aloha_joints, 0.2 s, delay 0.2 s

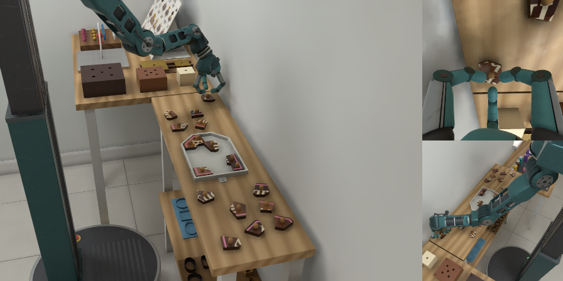R joints -34 30 58 -38 -73 -109, 522 223 35, -1 0 -100, -86 52 0, 27, tips 0 -22 136, 19 11 136, -19 11 137. Torso joints 812. Base. Camera 80 -1349 856, 24 81 -54, 96 -27 3
[-0.596, 0.530, 1.010, -0.655, -1.279, -1.895, 0.18, 0.000, -0.022, 0.136, 0.019, 0.011, 0.136, -0.019, 0.011, 0.137, 0.812, 0.000, 0.000, 0.000]

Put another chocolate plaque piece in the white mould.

[-0.600, 0.544, 0.962, -0.663, -1.250, -1.871, 0.18, 0.000, -0.022, 0.136, 0.019, 0.011, 0.137, -0.019, 0.011, 0.137, 0.812, 0.000, 0.000, 0.000]
